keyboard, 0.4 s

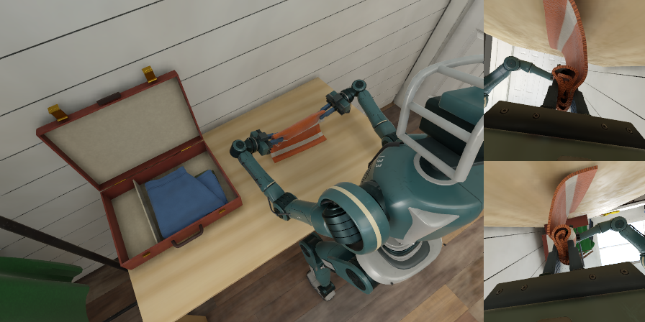R 285 894 809, -84 29 -45, 48 0 -88, 15. L 82 895 693, 84 29 46, -48 0 88, 21. Base. Camera 1006, -8 84 54, 100 9 0

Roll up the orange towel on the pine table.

R> d8 r41 s15 k3 j5 x5 L> d7 r41 s14 i3 l5 x3
